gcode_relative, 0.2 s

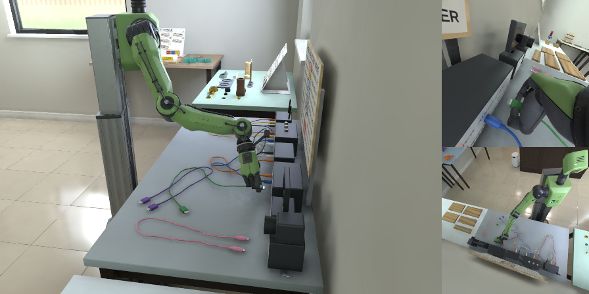R 473 -628 34, 27 -8 -96, -23 -97 2, 7, tips 18 32 106, 18 62 109, 6 45 63, -10 43 55. Base. Camera 225 -1653 663, 10 91 -41, 99 -11 0

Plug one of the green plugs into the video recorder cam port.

G91 G1 X-6.1 Y2.4 Z0.0 A-0.1 B-0.1 C-0.3 S0.0
M100 (thumb) -3.2 -7.9 5.2
M100 (index) -2.7 6.6 5.4
M100 (middle) 0.0 0.0 -1.1
M100 (base) -0.2 0.0 0.0
